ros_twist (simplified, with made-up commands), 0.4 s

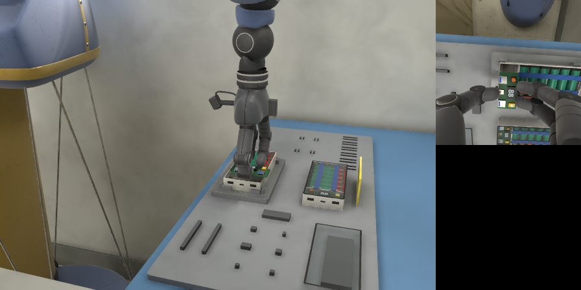R 656 -229 63, 1 0 -100, 12 99 0, 28, tips 0 -27 159, 15 24 160, -15 24 160. Base. Camera 739 -1048 433, -17 92 -36, 98 18 0

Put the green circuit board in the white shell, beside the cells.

twist: {linear: {x: -0.020, y: 0.031, z: -0.001}, angular: {x: 0.00, y: 0.00, z: 0.00}}
gripper: {position: 0.014}
thumb: {thumb_x: 0.000, thumb_y: 0.000, thumb_z: 0.000}
index: {index_x: 0.000, index_y: 0.000, index_z: 0.000}
middle: {middle_x: 0.000, middle_y: 0.000, middle_z: 0.000}
cmd_vel: {linear: {x: 0.000, y: 0.000}, angular: {z: 0.000}}
